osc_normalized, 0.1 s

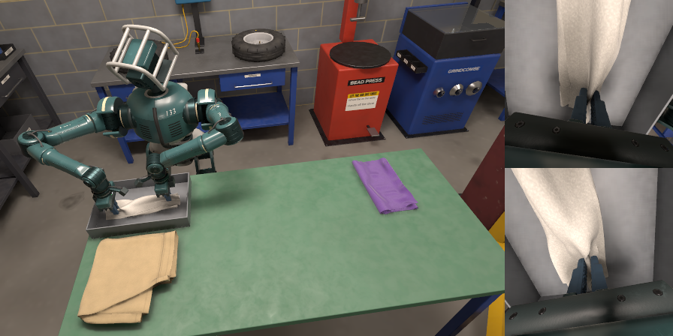R 405 -189 848, -9 1 -100, 100 5 -9, 9. L 363 21 854, -10 0 -100, -99 -4 10, 9. Base. Camera 1258 351 1823, -73 2 -69, 8 100 -5

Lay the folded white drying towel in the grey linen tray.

[0.001, -0.001, -0.003, -0.004, 0.051, 0.000, 0.83, 0.005, -0.001, -0.006, -0.002, 0.052, -0.001, 0.68, 0.000, 0.000, 0.000]
